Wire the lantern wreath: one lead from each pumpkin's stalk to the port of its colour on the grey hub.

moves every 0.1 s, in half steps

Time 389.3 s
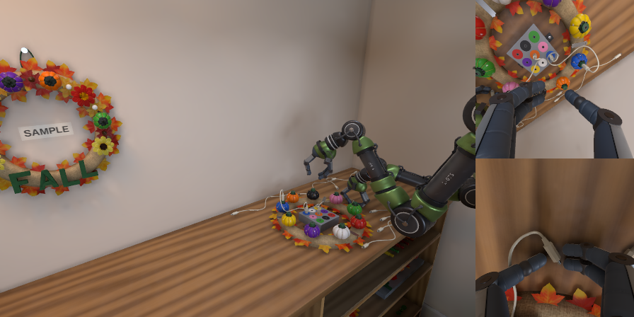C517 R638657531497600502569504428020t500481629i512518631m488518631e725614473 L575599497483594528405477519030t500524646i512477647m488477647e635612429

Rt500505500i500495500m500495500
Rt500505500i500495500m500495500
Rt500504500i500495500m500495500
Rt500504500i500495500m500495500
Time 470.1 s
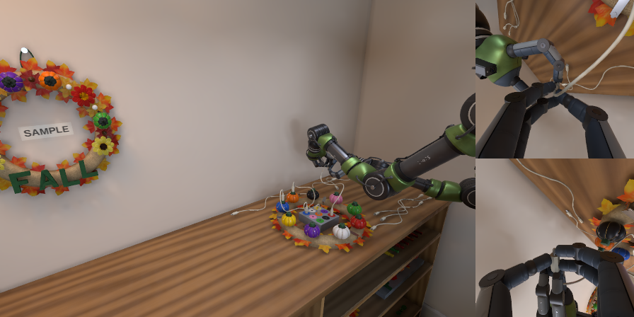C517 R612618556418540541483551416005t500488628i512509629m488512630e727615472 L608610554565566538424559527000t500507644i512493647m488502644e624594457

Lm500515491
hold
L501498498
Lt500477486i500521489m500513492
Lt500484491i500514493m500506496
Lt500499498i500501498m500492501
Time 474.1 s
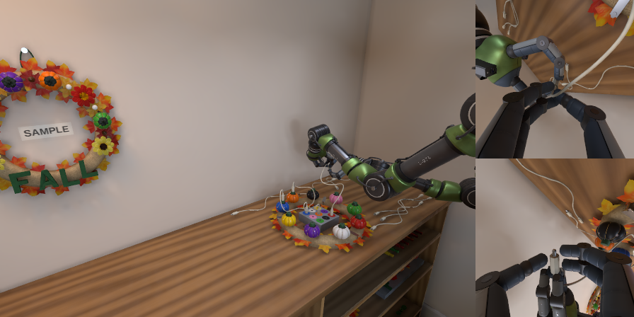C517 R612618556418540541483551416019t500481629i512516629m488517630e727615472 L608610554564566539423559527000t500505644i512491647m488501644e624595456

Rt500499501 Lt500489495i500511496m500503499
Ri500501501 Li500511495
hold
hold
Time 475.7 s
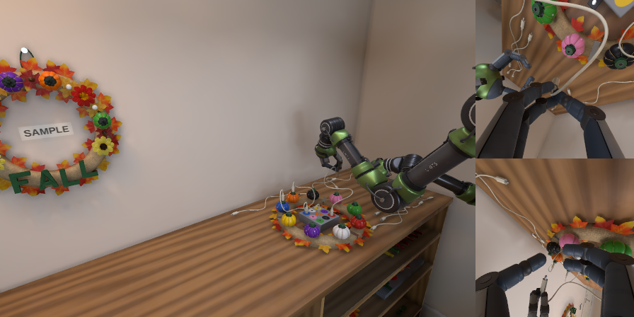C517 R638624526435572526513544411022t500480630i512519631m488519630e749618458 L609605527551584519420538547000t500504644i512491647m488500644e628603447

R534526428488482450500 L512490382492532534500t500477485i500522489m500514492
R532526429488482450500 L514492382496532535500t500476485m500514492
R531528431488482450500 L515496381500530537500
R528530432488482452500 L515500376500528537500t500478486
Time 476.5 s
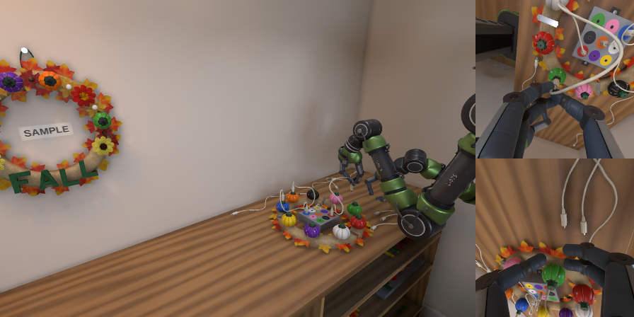C517 R648635505478597509546518413022t500480630i512519631m488519630e744618460 L612606488520598504429512569000t500502643i512491647m488500644e641614424

R523554438490486461500 L511546401485508505500
R520566446492490468500 L507558425482504497500t500480488i500521490m500513493
R517562459494492478500 L505556452483502493500t500486492i500516492m500508496
R510542476 L504538474t500491496i500511495m500504498
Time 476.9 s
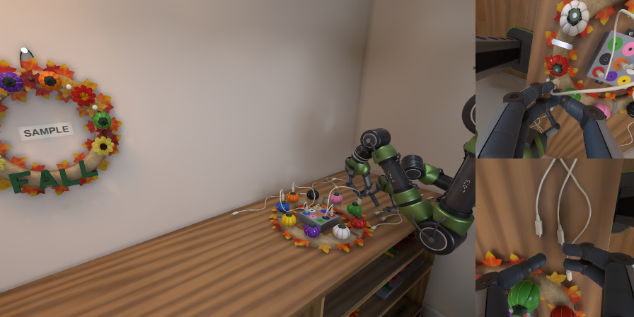C517 R652644496496600503554505416022t500480630i512519631m488519630e743618460 L613614475519598495431517571000t500502643i512491647m488500644e646617413

L503520488
hold
L501500498498500499500
hold
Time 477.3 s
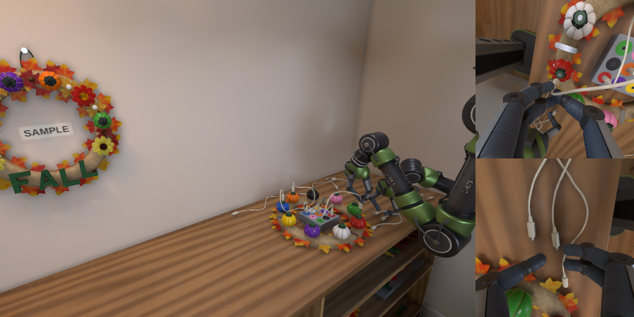C517 R652647494499600502555503417022t500480630i512519631m488519630e743618460 L613616473521598493432520570000t500503644i512491647m488499644e647617411

L503498499
Lt500489494i500513494m500506497
R503508499 L503508499502500501500t500488494m500507497
R504526500502496501500 L503522499506500500500i500514494
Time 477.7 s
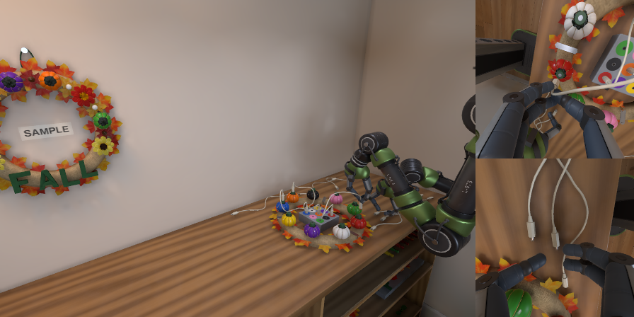C517 R652647494498600502555503417022t500480630i512519631m488519630e743618460 L614617473521597492432520570000t500503644i512491647m488499644e647617411

R506540500 L503530499
R504548500 L503532499506500500500
R504548500 L503526499
R503544499 L501524498
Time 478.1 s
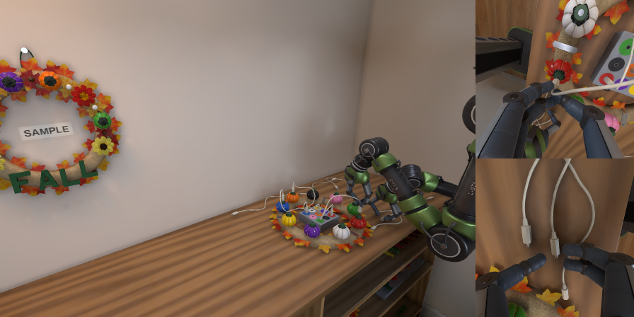C517 R653654495498600503557503418022t500480630i512519631m488519630e746618460 L614621473521598495432518571000t500503644i512491647m488499645e650618407

R503534499 L501518498
hold
L503510499t500486492i500516492m500510495
Lt500483490i500519491m500512494
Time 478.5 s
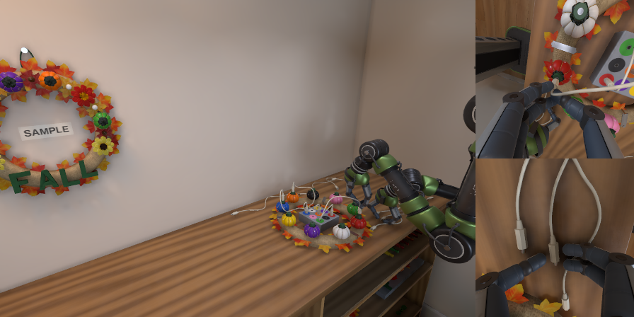C517 R653657495498600503557504418022t500480630i512519631m488519629e746618459 L613622473520598496432517571000t500502643i512490647m488499645e650618406

R501508498500500500500m500501502 Lt500481489i500521490m500513493
Lt500479487i500523489m500515492
Li500523488
Rm500501503
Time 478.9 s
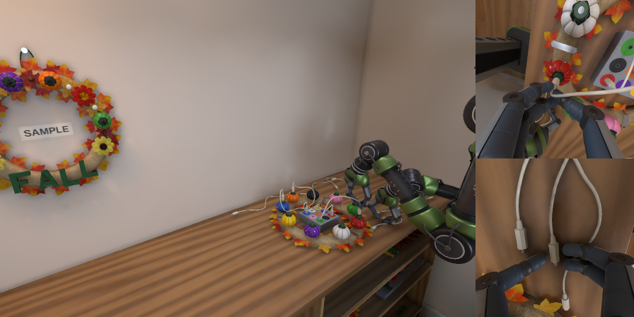C517 R653657495497600503557504418022t500480629i512519631m488519629e747618459 L614623474520598496432517571000t500502643i512490647m488500644e650618405

Rt500505500i500495500m500497502 L501508498
Rm500496501 L501514498498500499500
Rt500505500i500495500m500499501 L501522498
Rt500505500i500495500m500502501 L500530500
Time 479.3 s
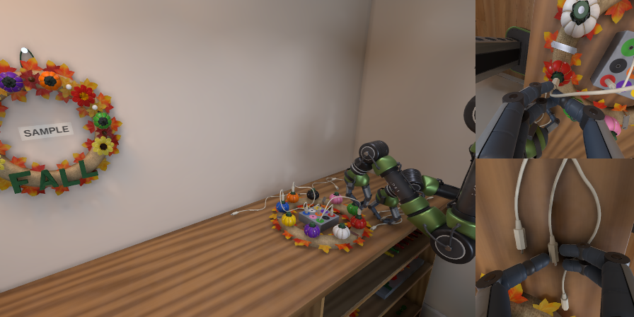C517 R653657494497600503557504418014t500485629i512514630m488517629e747618459 L614624474520598495432518571000t500501642i512490647m488500644e651618405

Rt500505500i500495500m500502501 L502534501
Ri500495500
R502506501t500502499i500498499m500499501 L502518496
Rt500506496i500495497m500495499 L502508496499500497500
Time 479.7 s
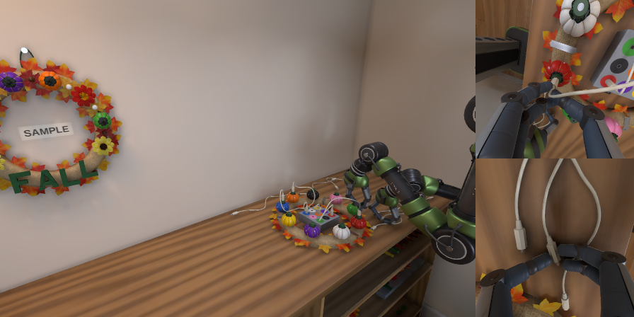C517 R653657494497600503557504418010t500488629i512512631m488518629e747618459 L614625474520598495431518571000t500500642i512489647m488500644e651618405

Rt500509494i500492496m500492498 L502500496
Rt500509494i500492496m500492498 L502496496
L502494496
hold
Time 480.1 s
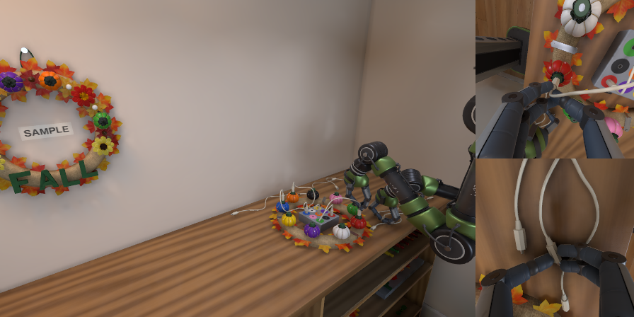C517 R653658494498600503557504418006t500490627i512512630m488514628e747618459 L614625474521598495432519571000t500501642i512490647m488501644e651618405

hold
hold
R507480503 Li500523489
R514454508 Lt500489493i500515493m500505497
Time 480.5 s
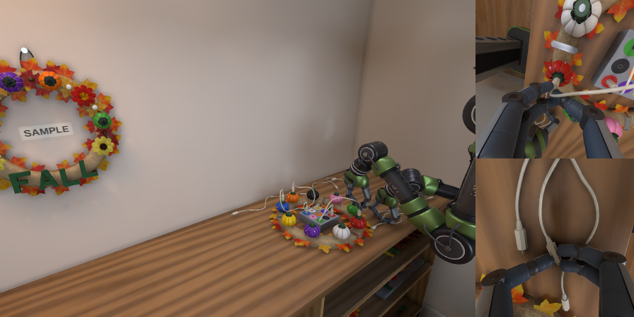C517 R653657495498600503557504418005t500490627i512512630m488513628e747618459 L614625474521598495432519571000t500501643i512490647m488501644e651618405

R521422513 Lt500508500i500499498m500489501
R527400513 L501494498t500521503i500489500m500478503
R532384516 L500480500t500523503i500486500m500478503
R538376518499500502500 L497462501t500517502
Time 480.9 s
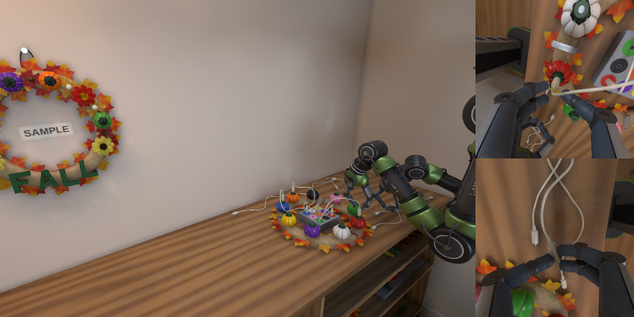C517 R657641497497600503557504418005t500490627i512512631m488513628e746618459 L613623474521598495432519571023t500521645i512480647m488481647e650618406

R543368522497502503500 L493448506t500507501i500494500
R546366524493506506500 L487438510502500501500t500501500i500499500
R548362524489512511500 L479434515507498505500
R550362525485516515500 L470434520511496509500
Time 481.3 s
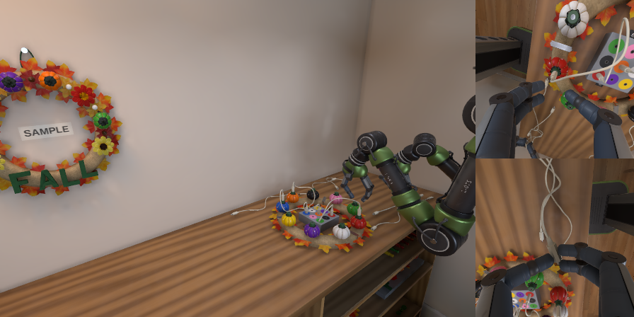C517 R664620501493600499553503415005t500490627i512512631m488513628e742618461 L611614476520598497431517571030t500524646i512477647m488477647e646617412

R543362533481520520500 L462438530512490512500
R530366543478522526500 L455442535512484512500
R508378560482522534500 L448450541509478510500
R491390574486520540500 L443456543507474509500
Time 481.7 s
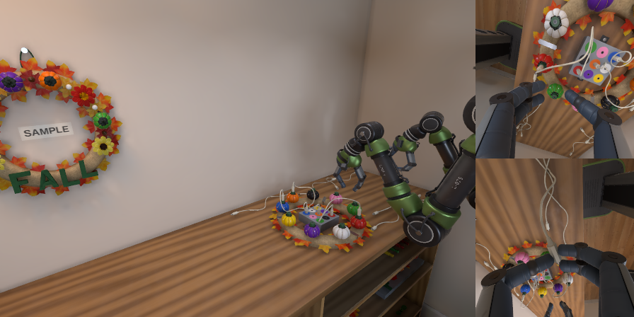C517 R667600508478597490543501410005t500490627i512512631m488513628e731616469 L603605481514599504425508565030t500524646i512477647m488477647e640615421

R487400583489520543500 L443466543507472509500
R494404588490520546500 L446472541509472510500
R509408588490520546500 L452478537511474511500
R523410585487518547500 L455482535512474514500
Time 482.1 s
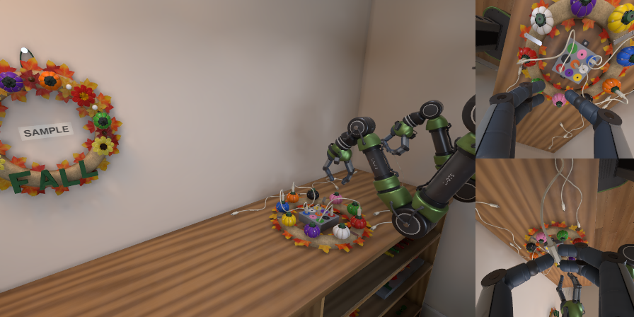C517 R665585522454588488532504405005t500490627i512512631m488513628e725613481 L594601488508599510416501553030t500524646i512477647m488477647e635613428

R541414580483518545500 L458486533514474514500
R554414572481518546500 L458490533515474515500
R567414563479516545500 L461492531515476515500
R576412551475514544500 L462494530516476513500
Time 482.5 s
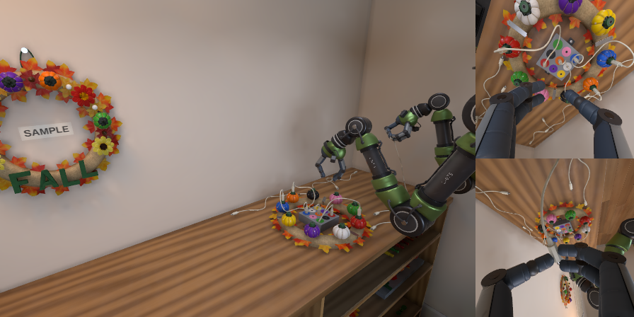C517 R672571534433572484523500403005t500490627i512512631m488513628e729610493 L587599493499598518409491541030t500524646i512477647m488477647e635612429

R582408536474514541500 L462496528516478513500
R584402526472512540500 L462496528518478514500
R580398516474512541500 L465498527516480513500
R571396512478510543500 L468500524516480513500
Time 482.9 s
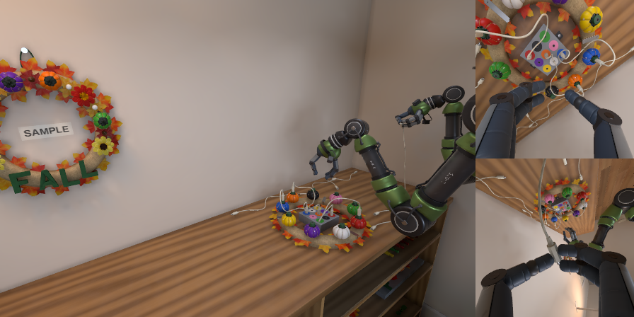C517 R685555538417553481517490402005t500490627i512512631m488513628e738606504 L581599498489596526406482529030t500524646i512477647m488477647e635612429

R554398510486506544500 L479500515
R532404511497504544500 L488500508506492507500
R499418519505502541500
R471434529508500534500
